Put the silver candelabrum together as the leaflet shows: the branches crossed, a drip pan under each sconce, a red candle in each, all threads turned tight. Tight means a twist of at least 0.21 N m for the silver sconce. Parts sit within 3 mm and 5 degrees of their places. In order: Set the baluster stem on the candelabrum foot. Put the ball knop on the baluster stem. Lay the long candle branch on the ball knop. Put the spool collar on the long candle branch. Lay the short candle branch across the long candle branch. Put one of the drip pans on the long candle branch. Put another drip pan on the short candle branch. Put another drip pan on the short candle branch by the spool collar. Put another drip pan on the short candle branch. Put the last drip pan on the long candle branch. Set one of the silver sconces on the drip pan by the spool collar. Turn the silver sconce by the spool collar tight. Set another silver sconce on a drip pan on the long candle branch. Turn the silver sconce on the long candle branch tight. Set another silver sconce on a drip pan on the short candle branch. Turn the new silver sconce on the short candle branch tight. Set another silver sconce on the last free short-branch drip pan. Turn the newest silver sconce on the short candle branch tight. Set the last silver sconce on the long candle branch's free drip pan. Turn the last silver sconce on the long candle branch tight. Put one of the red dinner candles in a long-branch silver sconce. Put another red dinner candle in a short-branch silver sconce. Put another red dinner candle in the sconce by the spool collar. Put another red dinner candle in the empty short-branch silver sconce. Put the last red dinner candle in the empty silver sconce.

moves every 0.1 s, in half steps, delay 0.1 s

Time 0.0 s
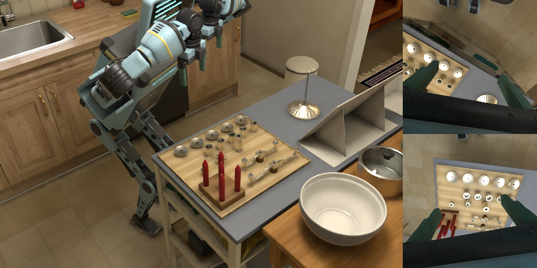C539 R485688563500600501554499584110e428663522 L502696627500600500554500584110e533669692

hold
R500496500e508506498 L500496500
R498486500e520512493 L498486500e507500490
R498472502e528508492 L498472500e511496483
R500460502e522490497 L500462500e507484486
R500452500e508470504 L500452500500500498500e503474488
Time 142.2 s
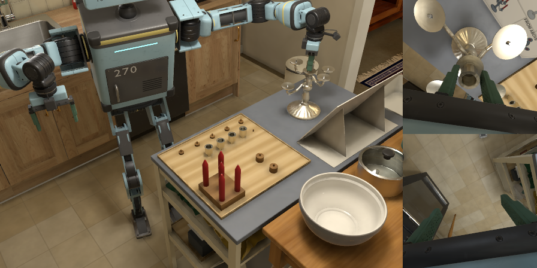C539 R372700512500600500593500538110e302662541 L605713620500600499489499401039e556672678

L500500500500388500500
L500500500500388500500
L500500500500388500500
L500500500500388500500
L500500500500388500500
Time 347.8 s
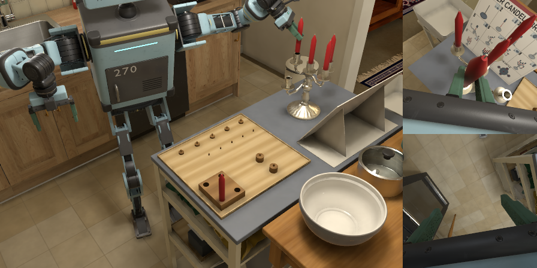C539 R372700512500600500593500538110e302661541 L596687636566571476466500406019e534695705

L500512502
L500512502
L500510500
L500510500
L500512500
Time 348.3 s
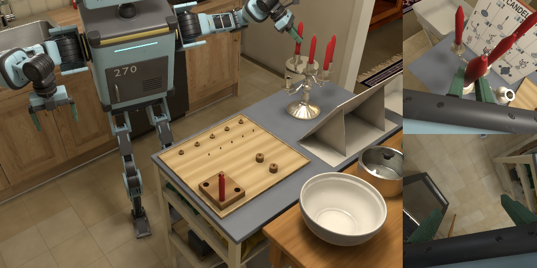C539 R372700512500600500593500538110e302661541 L596690637566571476466499406019e532696706

L500512500e496510500
L500512500
L500512500
L500512500
L500510500
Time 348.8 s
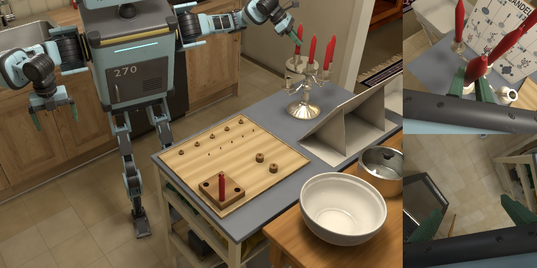C539 R372700512500600500593500538110e302661541 L596693637566571476466500406019e531698707

L500510500
L500510500
hold
hold
L500502500502500500519
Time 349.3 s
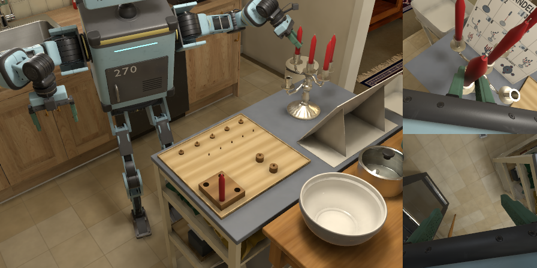C539 R372700512500600500593500538110e302661541 L596695637567570476466500406019e530698708

hold
L500500500500500500500
hold
L500500500
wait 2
L476492505500502500500
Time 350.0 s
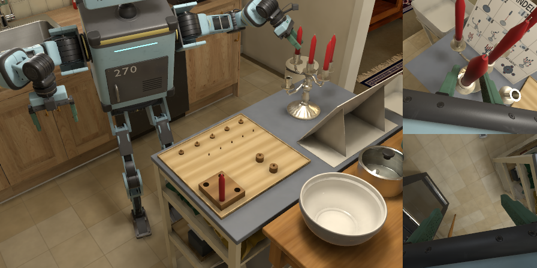C539 R372700512500600500593500538110e302661541 L596696637567571476466500406038e530698708

L450486507e484514509
L434484496500504500500e488512507
L433488476500506500500e502502498
L449500445500506500500e525486483
L469512416500506502500e548472469
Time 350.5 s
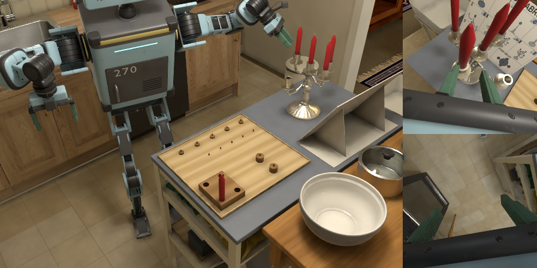C539 R371700512500600500593500538110e302661541 L584693635566570474463500407038e528700709

L480520399500506502500e561458454
L482524393500506500500e563454450
L480524393500506500500e565450438
L478526395500506500500e562450432
L476526395500506500500
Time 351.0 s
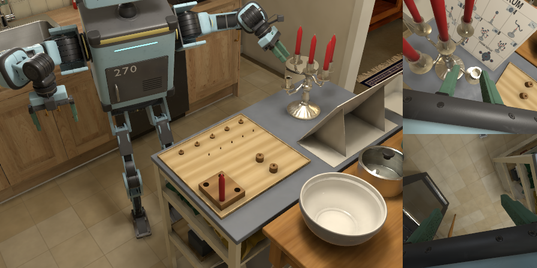C539 R372700512500600500593500538110e302660541 L577698609564571471459500409038e543689697

L474526395498508500500
L472526395498508500500
L470526398500506500500
L468526398500506500500
L466526398500508500500
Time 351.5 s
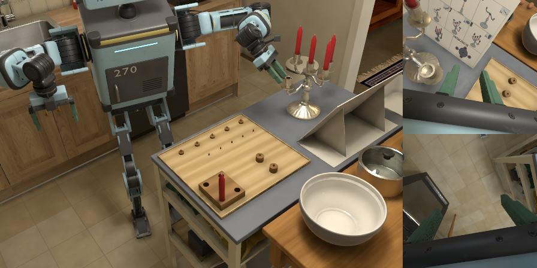C539 R372700512500600500593500538110e302661541 L569706579563571467453500412038e559672667

L464526400500508500500e518460395
L458526402500508500500
L452524405498506500500
L448526405498506500500
L445526407500508500500
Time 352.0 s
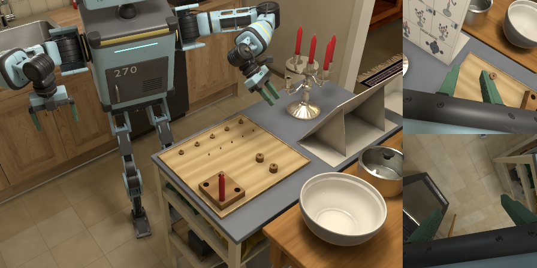C539 R372700512500600500593500538110e302661541 L558713552560571463448500415038e560664637

L441528411500508500500
L437528415500506500500e470494396
L433526416500506500500e464496400
L429526418498508500500e458504404
L427528422498508502500e455508410
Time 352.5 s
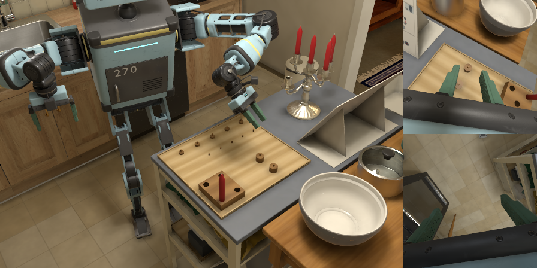C539 R372700512500600500593500538110e302661541 L541720528558571460443500418038e552664609

L426526426500506502500
L422524426500506500500
L422526426500508500500
L424528426498508500500
L424530424498508500500
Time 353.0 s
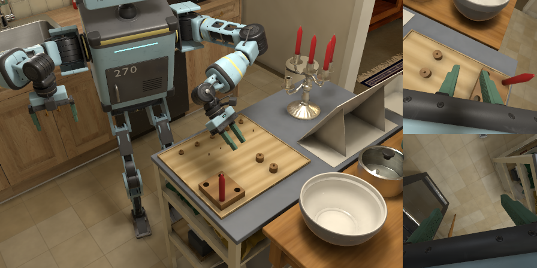C539 R372700512500600500593500538110e302661541 L521728508555571456438500422038e537668587

L426532426500506500500
L434534426500506500500e425522444
L446536431498506500500
L467534444498506498500
L488530461
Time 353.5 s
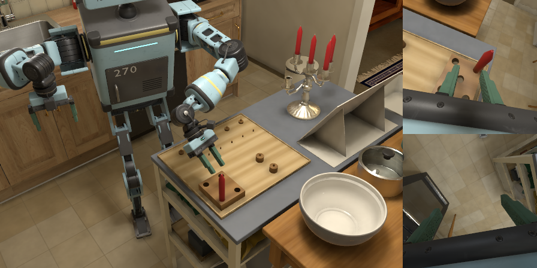C539 R371700512500600500593500538110e302661541 L503737489552571453434499425038e517676573

L501516480
L502506494
hold
L500498500500502500500
hold
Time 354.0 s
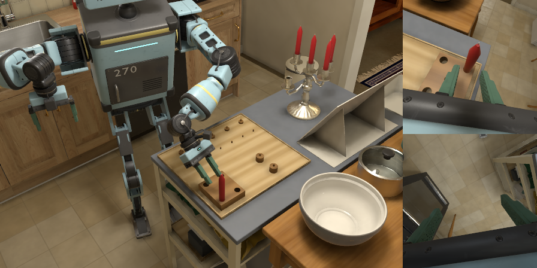C539 R372700512500600500593500538110e302661541 L502740485552571452433500426038e515678572

hold
L510516491
L519530483
L527538476
L529538474
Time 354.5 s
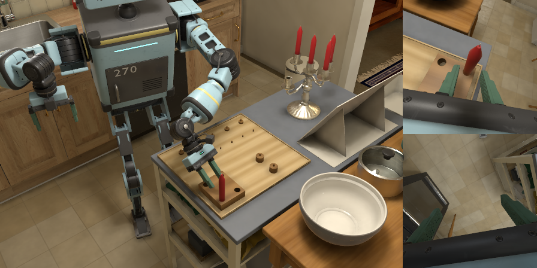C539 R372700512500600500593500538110e302661541 L506745482552571452433500426038e514682571

L525532479
L517524485
L510512491
hold
hold
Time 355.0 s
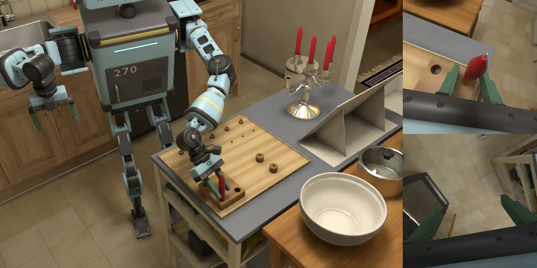C539 R372700512500600500593500538110e302661541 L510750478552571452433500426038e511686571

L500500500500500500462
L500500500
hold
hold
hold
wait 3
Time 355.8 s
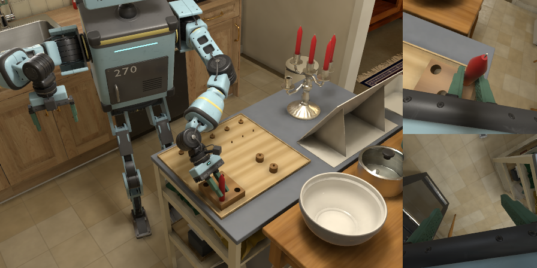C539 R372700512500600500593500538110e302661541 L510750478552571452433500426020e511686571

hold
hold
L500460500
L502424504
L513412519e539440514
L524428541500498502500
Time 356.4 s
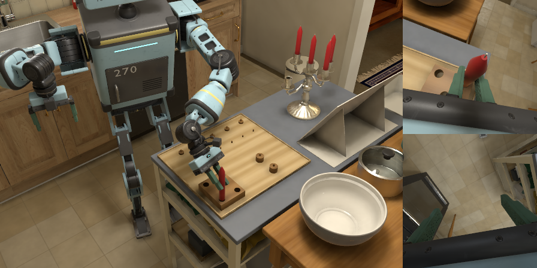C539 R372700512500600500593500538110e302661541 L511738480552571452432500426019e516678572

L538434562
L547442577502498500500
L551450585502498500500
L551454587
L553456589500496500500e568464574
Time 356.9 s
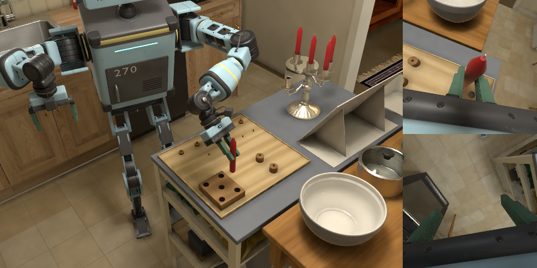C539 R372700512500600500593499538110e302661541 L522723500552571452433499426019e537666588

L553458591e563466579
L553460591
L553460591502498500500
L553458591
L553458589500498500500
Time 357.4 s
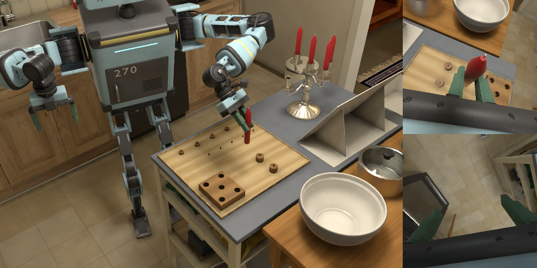C539 R372700512500600500593499538110e302661541 L536711524553571453434500424019e552660611

L553458589500496500500
L553458591
L553458591e524500609
L553460589502498500500e518506607
L553460589e512518609
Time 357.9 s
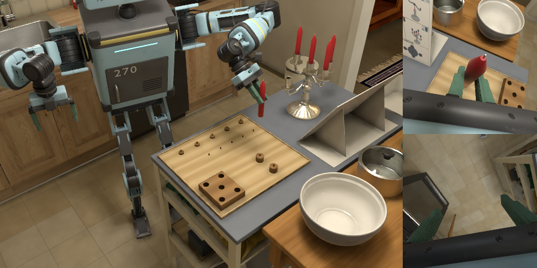C539 R372700512500600500593499538110e302661541 L551699548554570454436500423019e560660640

L553460589500498500500e504528608
L553458589500498500500
L553464591
L553472593500498500500
L555478593500496500500
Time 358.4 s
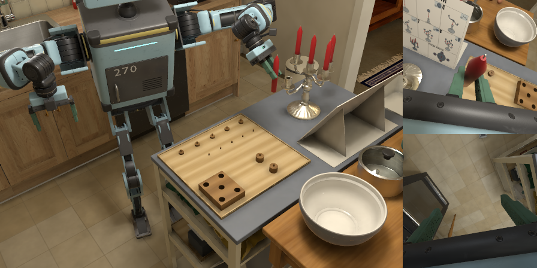C539 R372700512500600500593500538110e302660541 L565690573555570455437500423019e559670668

L555492593e469560588
L556506595e461570586
L551522589500498500500e456570579
L547528579
L536534562
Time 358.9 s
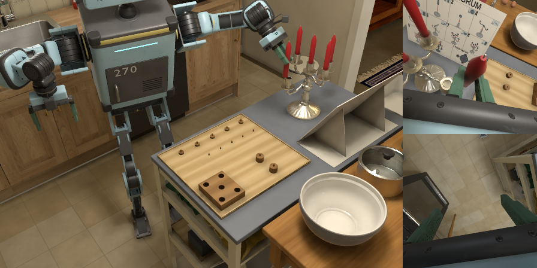C539 R372700512500600500593500538110e302661541 L579692597555570456438500422019e548687691

L524526543500498500500
L513514521
L504506506
hold
hold
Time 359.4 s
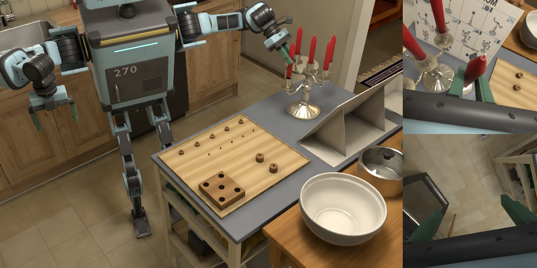C539 R372700512500600500593500538110e302661541 L583696602556570456439500421019e544690696

hold
L500504500
L500508500502500498500
L500512500
L500512500500500500500
L500512500
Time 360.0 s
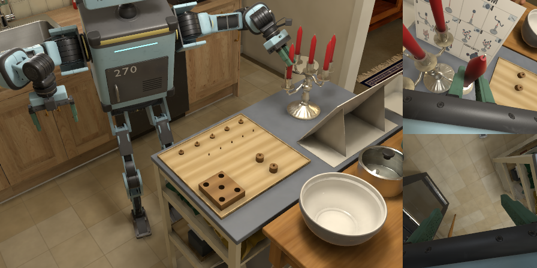C539 R372700512500600500593500538110e302661541 L583698602556570457439501421019e543690696

L500512500
L500512500e498510498
L500510500e498510498
L500510500
L500510500
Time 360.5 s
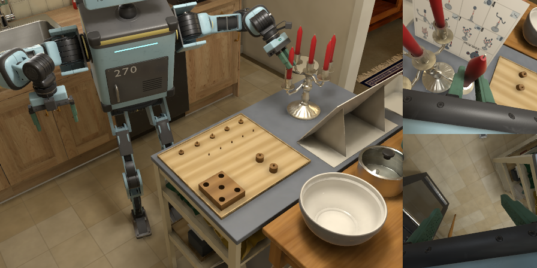C539 R372700512500600500593500538110e302660541 L583701602556570457439500421019e542692697

L500514500
L500512500
L500512500
L500510500
L500510500
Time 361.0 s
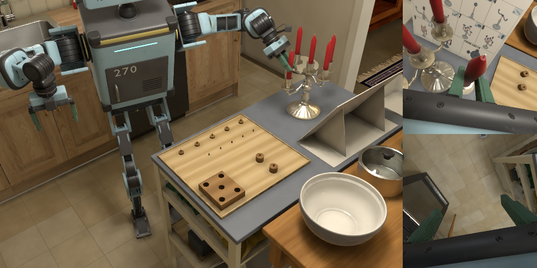C539 R372700512500600500593500538110e302661541 L583704602556570457439500421019e542692698

hold
hold
hold
L502500500500500500500
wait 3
L500500500500500500519
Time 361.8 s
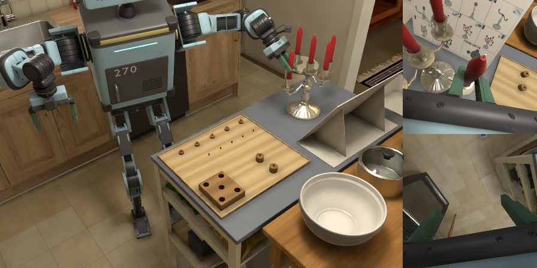C539 R372700512500600500593500538110e302661541 L583705602557570456439500421019e541692698

hold
hold
hold
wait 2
L494500502506500508500
L488498507511500513500
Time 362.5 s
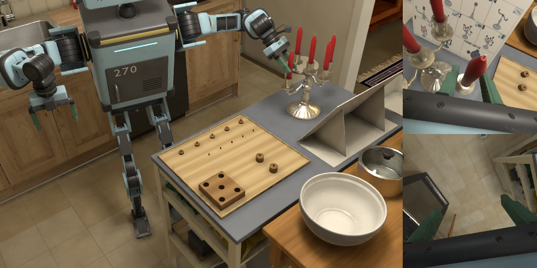C539 R372700512500600500593500538110e302661541 L583705602556571457439500421038e542692698

L485492511515500519500
L481490515519500525500
L477484515520500527500
L475480515520500527500
L471474512517500521500
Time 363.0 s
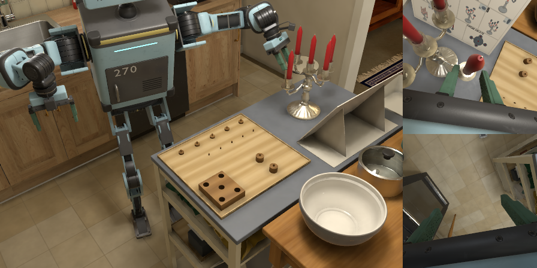C539 R372700512500600500593500538110e302661541 L578702606540586469439500421038e547686692

L466474504513500515500
L452482497
L439490487e511494479
L452492463
L476492437
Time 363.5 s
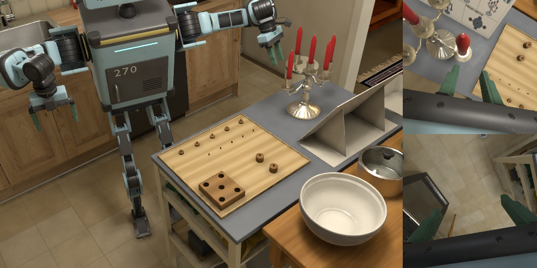C539 R372700512500600500593500538110e302661541 L565697605532592476438500421038e552681685

L500490424496500494500
L512488423489500485500
L511486439483500477500
L502484458479500475500
L496482470479500475500
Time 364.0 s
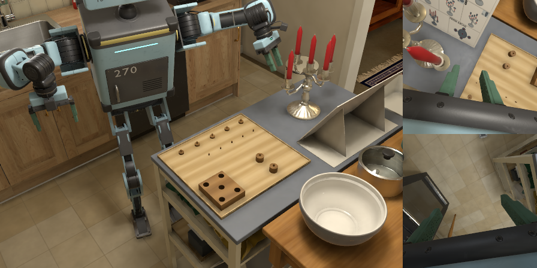C539 R372700512500600500593500538110e302661541 L565694588540586470439501421038e556674676

L495484476481502475500
L495488482485502481500
L495490488489500487500
L498494494494500492500
hold
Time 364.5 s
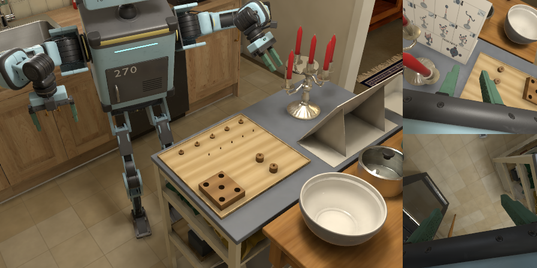C539 R372700512500600500593500538110e302661541 L564690582556571457439500421038e556675676

hold
hold
hold
hold
hold
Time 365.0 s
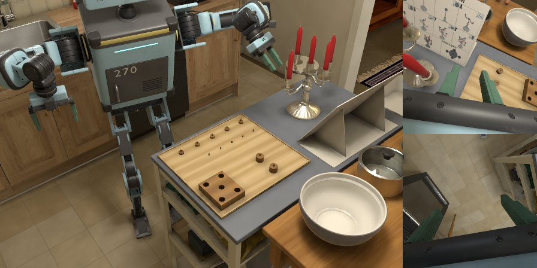C539 R372700512500600500593500538110e302661541 L564690582556570456438500421038e556675676

hold
hold
hold
hold
hold
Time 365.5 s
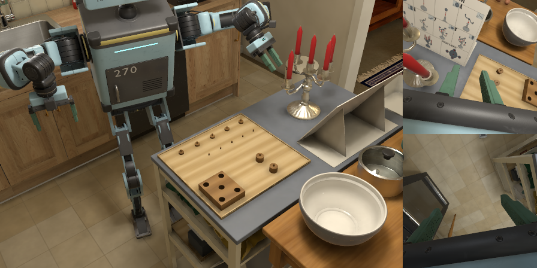C539 R372700512500600500593500538110e302661541 L564690582556570456438500421038e556675676

done
